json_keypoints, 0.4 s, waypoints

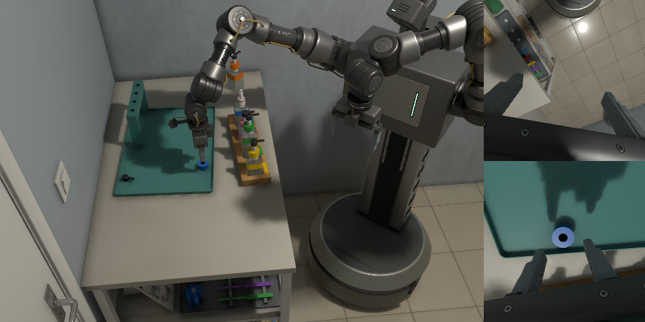R 555 -480 77, -1 0 -100, -69 -72 0, 53. L 459 24 332, 0 0 -100, 0 100 0, 110. Base. Camera 1453 423 1289, -55 -44 -71, -60 80 -4
{"right": {"points": [555.8, -480.1, 197.1, 580.1, -453.6, 77.0, 529.8, -506.3, 77.3]}, "left": {"points": [459.1, 23.6, 451.8, 458.9, 88.6, 331.7, 459.0, -41.4, 331.8]}, "base": [0.0, 0.0, 0.000]}

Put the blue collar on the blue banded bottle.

{"right": {"points": [556.6, -480.8, 141.7, 581.5, -453.8, 21.8, 532.5, -507.6, 21.6]}, "left": {"points": [457.8, 22.6, 452.6, 457.5, 87.7, 332.6, 457.5, -42.3, 332.6]}}
